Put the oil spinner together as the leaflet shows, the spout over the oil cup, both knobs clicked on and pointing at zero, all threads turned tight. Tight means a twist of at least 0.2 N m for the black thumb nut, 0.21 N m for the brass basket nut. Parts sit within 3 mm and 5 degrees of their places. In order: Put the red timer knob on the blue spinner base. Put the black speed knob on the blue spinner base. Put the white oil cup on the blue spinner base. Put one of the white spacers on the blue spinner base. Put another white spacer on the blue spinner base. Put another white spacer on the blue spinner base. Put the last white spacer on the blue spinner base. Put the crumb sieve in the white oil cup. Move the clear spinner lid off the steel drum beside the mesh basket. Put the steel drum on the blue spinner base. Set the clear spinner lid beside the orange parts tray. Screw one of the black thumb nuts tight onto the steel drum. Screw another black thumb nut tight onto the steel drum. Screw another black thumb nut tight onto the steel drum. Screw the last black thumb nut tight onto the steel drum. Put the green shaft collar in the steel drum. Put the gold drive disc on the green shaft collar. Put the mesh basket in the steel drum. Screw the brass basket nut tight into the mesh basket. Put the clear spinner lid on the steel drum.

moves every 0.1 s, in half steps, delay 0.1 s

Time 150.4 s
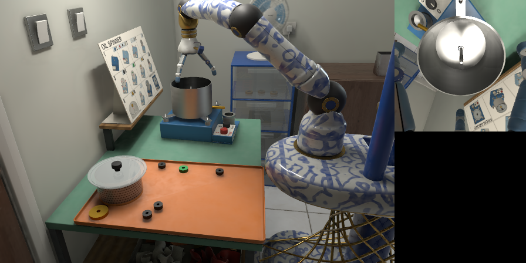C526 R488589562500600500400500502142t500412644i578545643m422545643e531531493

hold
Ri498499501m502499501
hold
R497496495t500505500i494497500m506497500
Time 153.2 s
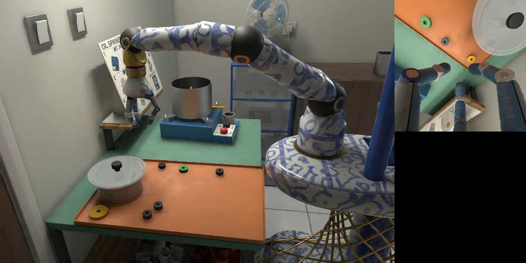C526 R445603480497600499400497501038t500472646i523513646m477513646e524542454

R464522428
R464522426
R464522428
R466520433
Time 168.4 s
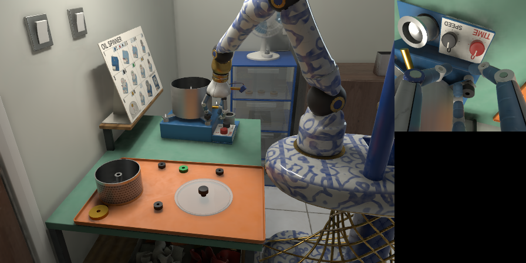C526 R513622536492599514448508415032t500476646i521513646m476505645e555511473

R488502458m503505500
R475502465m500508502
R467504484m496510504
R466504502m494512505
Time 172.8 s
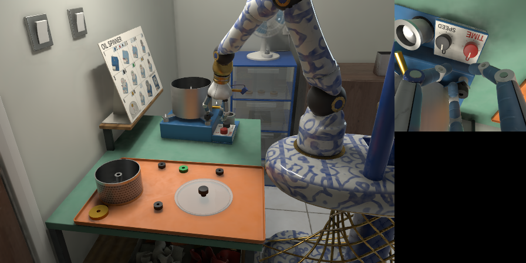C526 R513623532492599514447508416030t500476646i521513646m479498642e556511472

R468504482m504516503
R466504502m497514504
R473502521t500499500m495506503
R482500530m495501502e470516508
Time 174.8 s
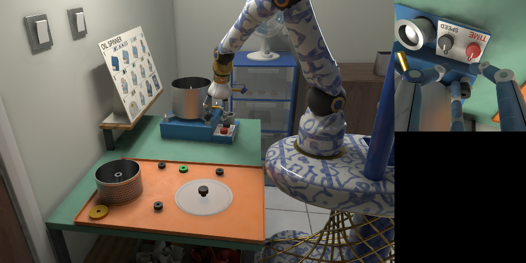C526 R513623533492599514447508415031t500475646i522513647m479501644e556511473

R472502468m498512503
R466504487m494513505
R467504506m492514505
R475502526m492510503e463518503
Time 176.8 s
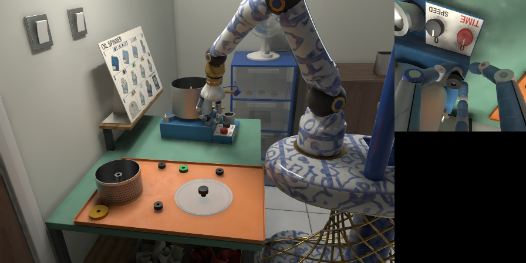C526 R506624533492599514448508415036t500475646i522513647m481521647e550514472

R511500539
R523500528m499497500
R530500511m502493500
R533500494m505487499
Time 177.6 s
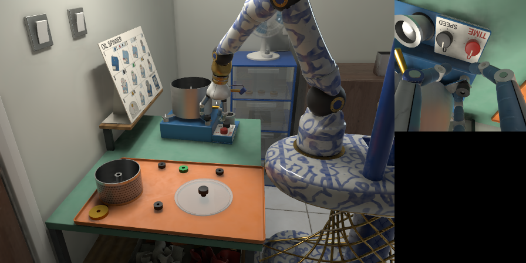C526 R512624533492599514448508415051t500475646i522513647m452516650e555512473

R487498467m538482488e495504477
R481498481m542487487e486508485
R480498498m543489485
R485498521m538489484
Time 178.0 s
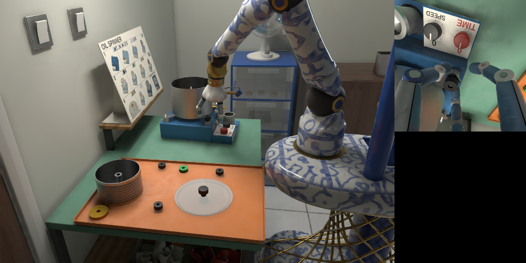C526 R507624529492599514448508415034t500475646i522513647m477511646e552513470

R492498537m526490486
R503498545m513491491
R515496545m503487496
R527496536m496482499
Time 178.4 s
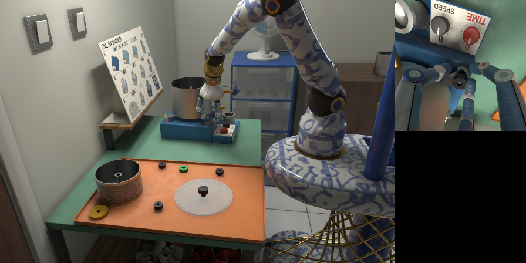C526 R506624535493599513449507414033t500475646i522513647m502524637e549515474

R533494527m491477501
R524490512m482487507
R509480492501498498500m483504509
R486480483501486498500m485510508
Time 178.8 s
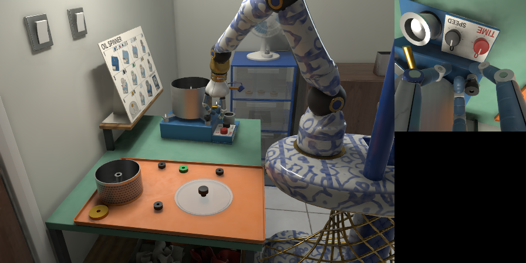C526 R511621538492599514449508414025t500475646i522513647m489503641e554512475

R466488483498474499500t500499500m489510505
R457496482498470499500
R462506482499468497500m496506502e481510500
R478516489498462499500m497504502e483508507
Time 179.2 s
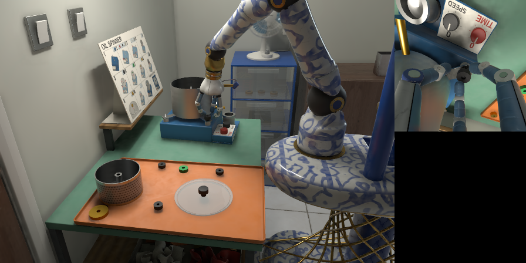C526 R504620534491599511468507406034t500474646i522513647m479511646e552513475

R492520498498464499500e493504517
R499512502500480500500m500500501
Rm500499500
hold
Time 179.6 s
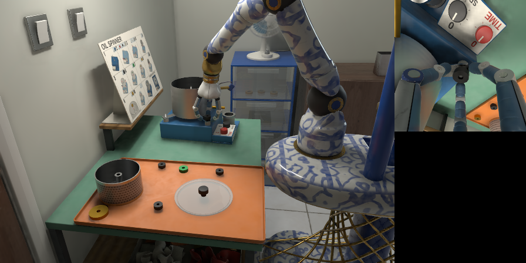C526 R503623534490599509483507402035t500474646i522513647m478513647e551514477

hold
hold
R500500500501542503500
R502500501501578503500
R515502513501560503500
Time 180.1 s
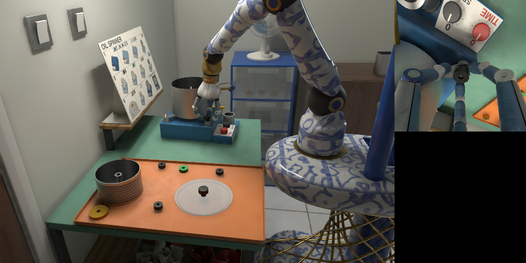C526 R503623534491599512457507410035t500474646i522513647m478512647e549515474

R531504529502522501500e496502501
R539502529
R534500513
R531500495
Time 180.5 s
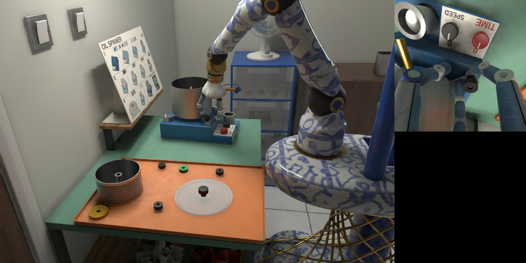C526 R510624539492599514448508415035t500474646i522513647m477512647e551514475

R525500481
R515500467m503502499
R503500457m503503500
R490502457m505508500
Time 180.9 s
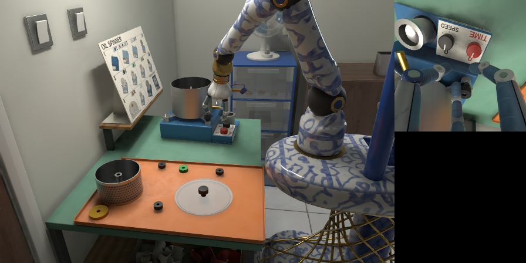C526 R513623534492599514447508415033t500474646i522513647m477502644e556511473

R476502463m502513502
R467504484m497515504
R465504504m493512504
R474502521m496502501
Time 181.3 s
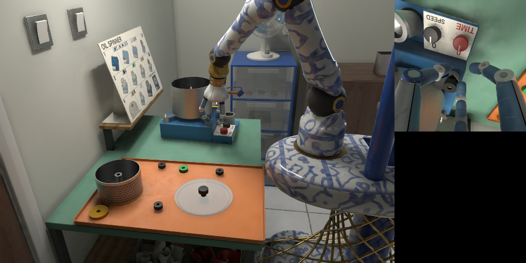C526 R508624530493599514448508415035t500474646i522513647m480516647e553513471

R484500533m498498500e472514510
R496500539
R511498539m500495500
R524498531
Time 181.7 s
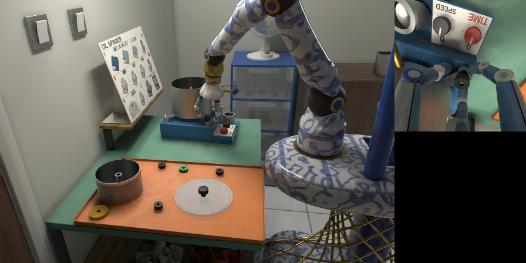C526 R506624537492599513449508415040t500474646i522513647m475522648e549515474

R531500516m505491498
R534500500m508485497
R532500485m513479495
R526500470m519476493
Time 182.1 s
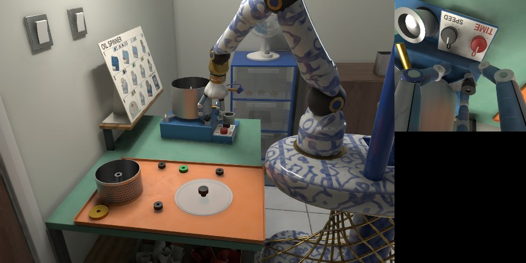C526 R511624537491599514449507414050t500474646i522513647m461529650e553512475

R516500461m526473491
R502500461m534477489
R490498465m539482487
R482496478m543489486e488506484
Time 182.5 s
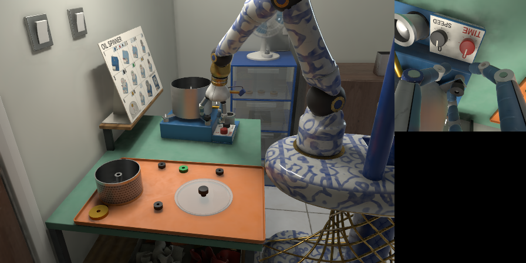C526 R510624531492599514447508415048t500474646i522513647m455501648e554512471

R480496492m545495485
R483496507m543499484
R491496522m540503484
R505496531m535503485
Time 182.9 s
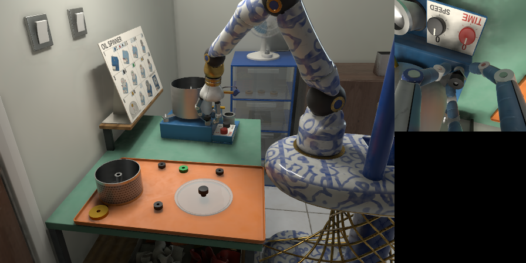C526 R505624534493599514448508415034t500474646i522513647m475500644e549515472

R518496531m530502486
R527494521m524502488
R531494510m512506495
R525488501m488509509
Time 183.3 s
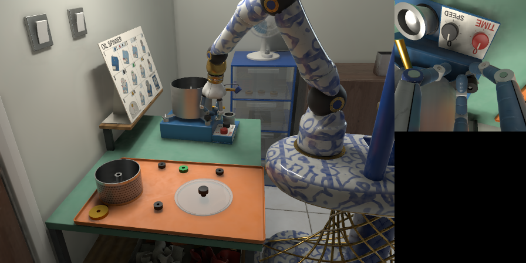C526 R510624538492599514448508415021t500474646i522513647m504504632e551514475

R514480494500498500500m477508514
R492480487498488499500m477507512
R469486484499476497500
R457494482499470497500m493502502
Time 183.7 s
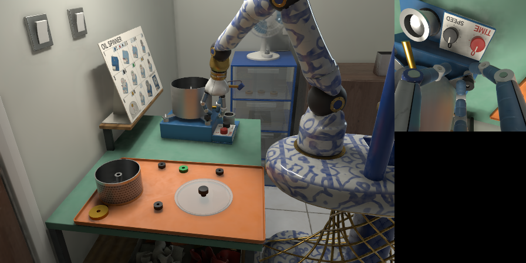C526 R509620536492599512456507411031t500474646i522513647m482510645e554512475

R458504481498468499500m495503502e481512500
R474514490498464499500
R490520497500464500500
R500514500500476500500
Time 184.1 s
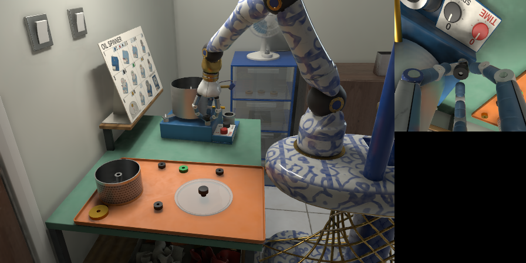C526 R502622534490599509480507402035t500474646i522513647m478513647e551514476

hold
R500500500
hold
R500500500499506502500
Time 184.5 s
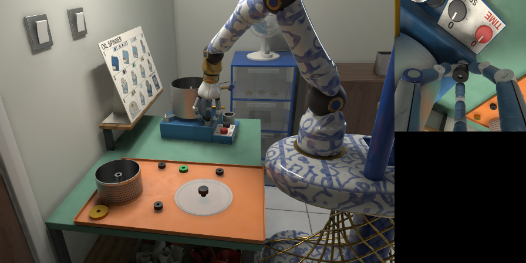C526 R503623534490599509484507402035t500474646i522513647m478513647e551514477

R500500500501542503500
R501502503503574503500
R515502513502558501500
R531504529e494504500
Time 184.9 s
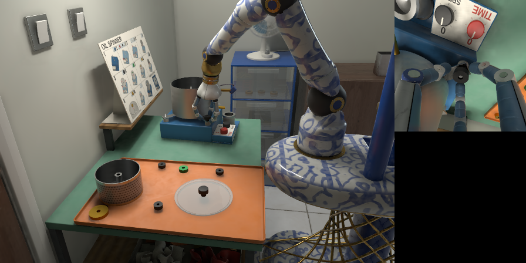C526 R504623535492599513450508414035t500474646i522513647m478513647e549515473

R537502528500504500500
R533500515m501499499
R531502495m502499499
R526500479
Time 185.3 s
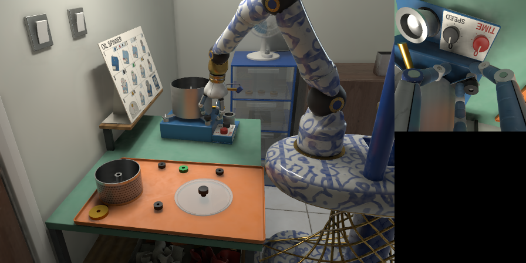C526 R511624538492599513448507415036t500474646i522513647m476512646e552513475

R515500465
R505500458m504502500
R490500457m506506500
R476502463m503511502
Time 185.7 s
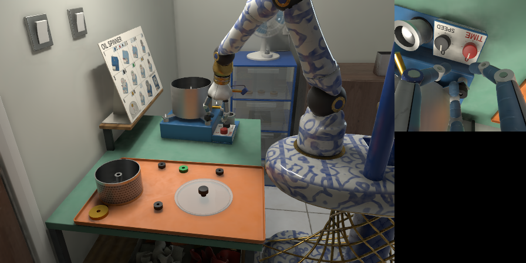C526 R513623531492599514447508416031t500474646i522513647m480500643e556511472

R466504483m498514504
R466504502m493514505
R472502523m493511504
R483500534m495507502
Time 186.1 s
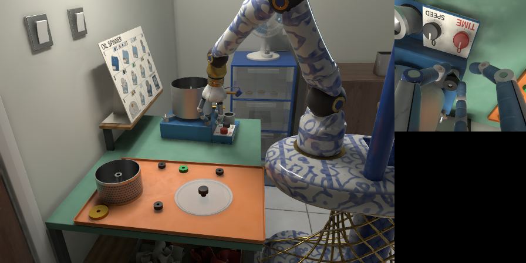C526 R507624531493599514448508415036t500474646i522513647m480517647e552514471

R496500539m497504501
R510498537m499501500e489504515
R523498528m501498499
R529498515m503495499
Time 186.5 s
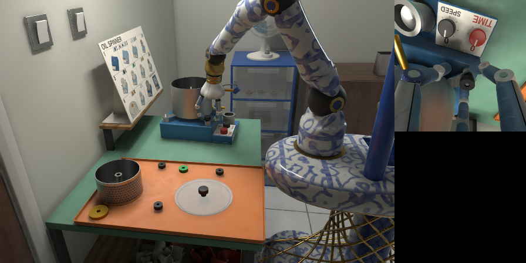C526 R507624538492599513448507415043t500474646i522513647m474528648e549515474

R527490506m505488498
R520480498501500498500m510482497
R499478489501488498500m515480495
R475484480498476499500m516484494
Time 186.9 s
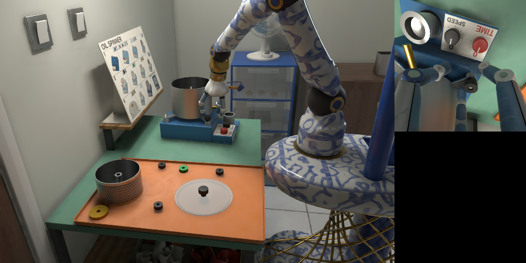C526 R510621538492599513451508413038t500474646i522513647m474514647e553512475

R458494479498470499500m511490495
R457504478499466497500m508496497
R474514488498464499500m499504501
R490520497498464499500m495507503
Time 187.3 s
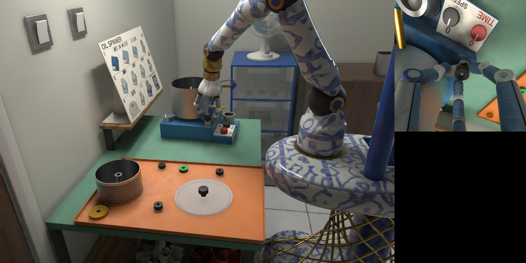C526 R503621534491599510473507404030t500474646i522513647m484506643e551513476

R500512500500476500500
hold
R500500500499498502500
hold
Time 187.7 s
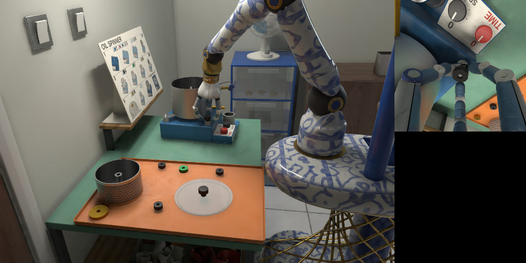C526 R503623534489599509484507402034t500474646i522513647m479512646e551513478

hold
R500502500t500499501i501501500m498501501
Rt500502501i497498500m501499501
R500502500t500505500i495497499m504498500
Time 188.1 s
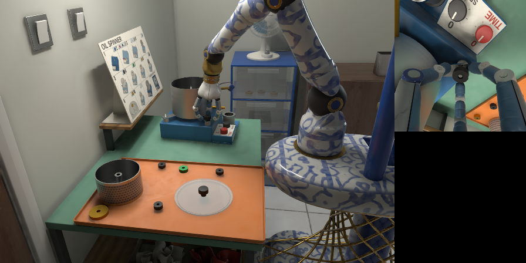C526 R503623534489599509484507402035t500474647i522513647m478513647e551513478

Rt500506500
Rt500506500i495497500m505497500
Rt500506500i499500500m504498500
Rt500501499m504498500
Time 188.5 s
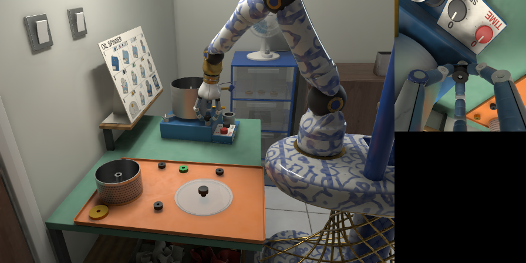C526 R503623534489599509484507402024t500480648i518511647m483510647e551513478

Rt500500499i500500499m505497500
Rt500508496i491494496m508496496
Rt500522489i475485485m522487485
Rt500528485i469482479m528484478
R500500500500504500500
R500500500500522500500t500527485i468481477m529484478e491506482
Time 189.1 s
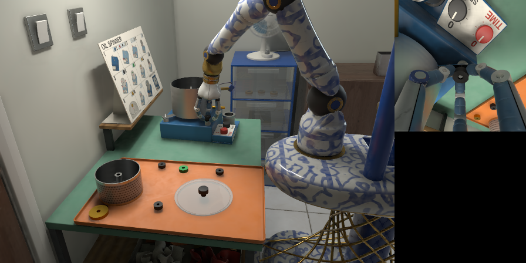C526 R503624534489599508484507402019t500483646i517510646m486508646e551514478

R501500498500542500500t500529482i465479472m532482473
R501500496502552501500t500531480i462478468m535480469
R501498498502556501500t500533478i460478466m535479467
R501498496500556500500
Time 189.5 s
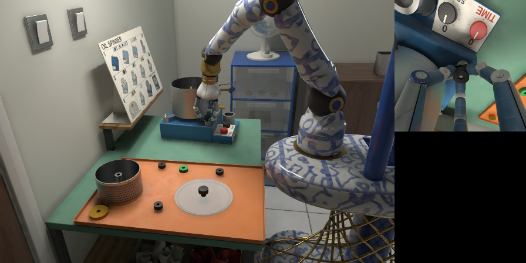C526 R502624534492599512455507411018t500483646i518509646m487508646e547516473

R501498496500556500500e476516469
R499498496499556502500
R499498496500552500500
R499498496500534500500i459482467m533476468
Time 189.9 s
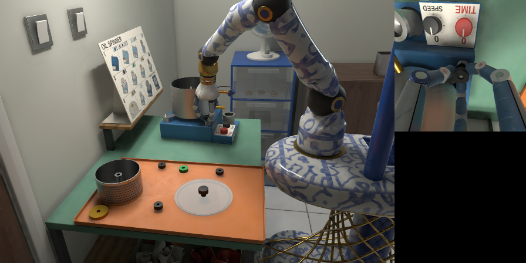C526 R503624534497599513424507435018t500483646i519506646m488510645e542520468

hold
Ri458486467m532473468
hold
R499498497t500526485i466486477m527480478
R499498497500494500500t500509496i487496494m510492494
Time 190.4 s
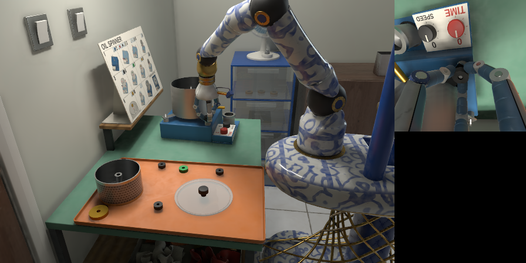C526 R503624534499599514418507443018t500483646i519504646m489511645e542520467

R499498497500490500500t500499500i501500500m500500501
Rt500499500i501501500m499501500
R501500498500494500500t500499500i501501500m499501500
R501500498500486500500t500499499i501501499m499501499
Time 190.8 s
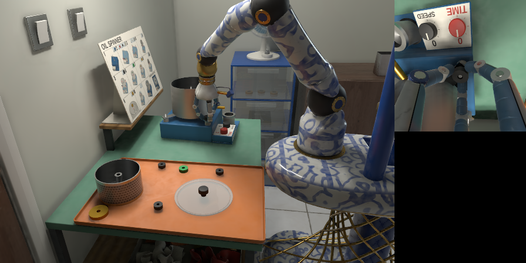C526 R502624534498599514421507439023t500480647i521505646m487512646e542519468

R500500500500472500500t500495499i504504500m494503500
R502500501500446500500t500493499i503506500m491503500e523484522
R502500501499422502500i501505501m492501501
R502498501499414502500t500498501i500504501
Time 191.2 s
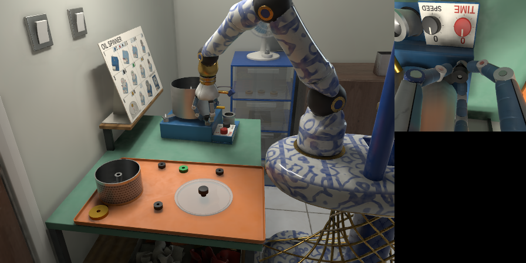C526 R503624534495599512442507419034t500474646i524510646m481515646e547516473

R501496503500422500500t500502501i497501501m501497501
R502498501500452500500t500504500i495499500m503496500
Rt500506500i495498500m504497500e503498503
Rt500506500i495498500m505497500
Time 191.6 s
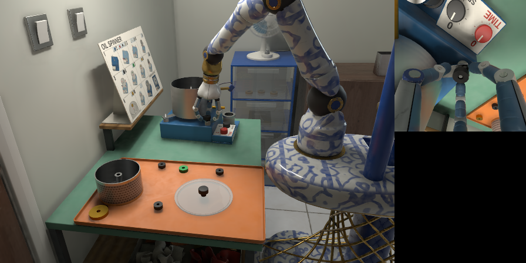C526 R503624534489599508484507402031t500476647i521511647m480512647e551514478

Rt500505500i495498500m505497500
Rt500505500i499500500m505497500
Rt500501500m503498500
Rt500513494i483490491m516491491
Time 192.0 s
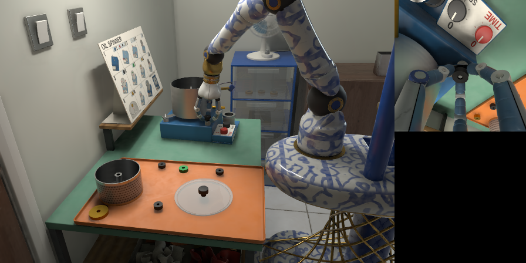C526 R503623534489599508484507402023t500481647i519511647m484509648e551514477

Rt500522487i470483480m527484480
Rt500524486i469482478m529483477
R499500502502502501500m528483478
R499498502502512501500i471482479m528483479
R500498500500524500500t500524486i469481477m529482477
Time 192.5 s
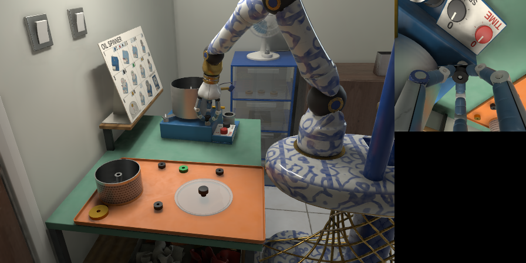C526 R503624534489599509482507402019t500483646i516510646m486509646e550514477

R500498500500522500500i470481478m528482478
R500498500500514500500t500523487i470483479m526481479
R500498500500510500500t500524486i468483477m527480478
R502498501500508500500t500527483i464482473m530478474
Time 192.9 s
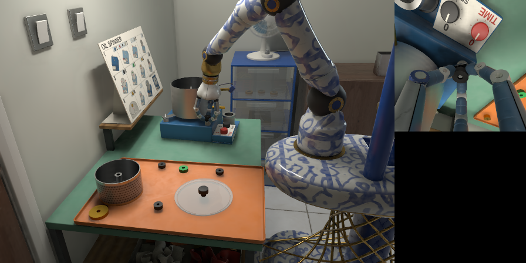C526 R502624534491599510469507405019t500483646i517508646m488510646e549515475

R502498501502508501500t500530480i461480468m532476469
R502498501502510501500t500531478i460480466m533475467
R502498501500510500500
R502498501500508500500t500531479m532474468
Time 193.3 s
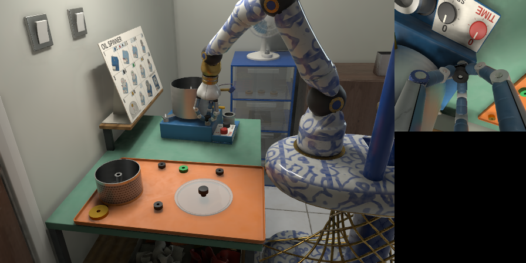C526 R502624534492599511463507407018t500483646i518508646m489511645e549515475

R502498501499508502500
R503498499499510502500i459481466m531472468
R503498499500510500500
R503498499502510501500
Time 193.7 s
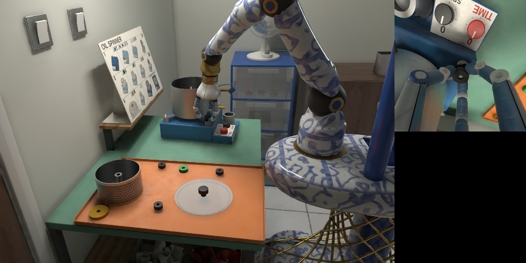C526 R502624534492599511458506410018t500483646i518508646m489511645e548515474

R502498501502510501500
R502498501500510500500t501531479i459482466m530471468
R503498499500510500500
R503498499500510500500
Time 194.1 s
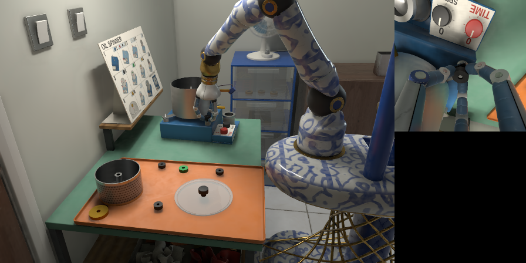C526 R502624534493599511453507412018t500483646i518508646m489511645e548516473

R503498499502510501500t501531479i458483466m529470468
R503498499502510501500
R503498499500510500500
R502498501500510500500
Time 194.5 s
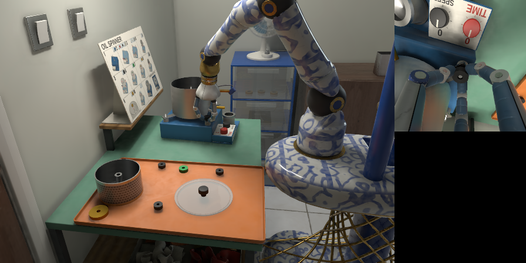C526 R502624534494599512447507415018t500483646i517508646m489511645e547516472

R502498501499510502500t501531479m529469468
R500498500499510502500
R501498498500512500500e493504487
R501498498502512501500
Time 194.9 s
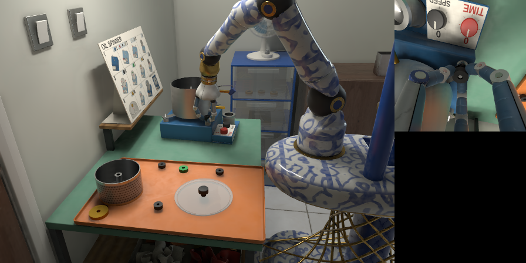C526 R502624534494599512442506419018t500483646i517508646m489511645e546517472

R503498499502510501500
R502498501500510500500t501532479i458485466m528468468
Rt501532479
Rt501532479
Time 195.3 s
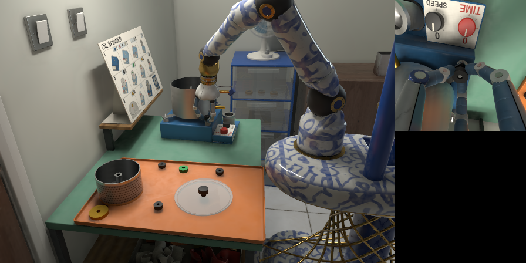C526 R502624534495599512438507422018t500483646i517508646m488510645e545517471

Rt501532479m528468468
Rt501532479i458485467
Rt502532479m528467468
R503498499502506501500t502532478m528467467
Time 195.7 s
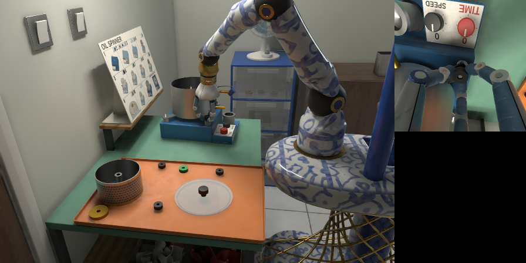C526 R502624534495599512438507422018t500483646i517508646m488510645e545517471

R503498499502510501500t502532478
R500498500500510500500t502532478m528467467
R500498500500510500500t502532478
R502498501499512502500t502532478
